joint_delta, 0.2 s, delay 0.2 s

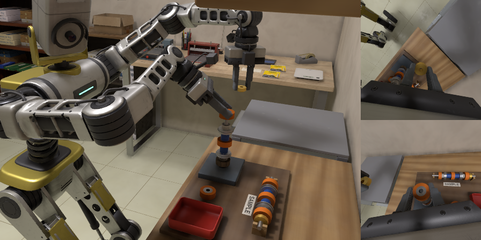R joints 100 12 -79 99 -127 87 73, 522 50 207, 75 16 -64, 21 -98 0, 40. L joints 131 20 -129 58 -47 94 142, 538 198 234, 0 0 -100, 90 44 0, 29. Torso joints 337. Base. Camera 648 -786 554, -27 87 -41, 95 31 2

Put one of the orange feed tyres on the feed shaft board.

R502590520515528471429490 L500501500501500500500471 B500500500
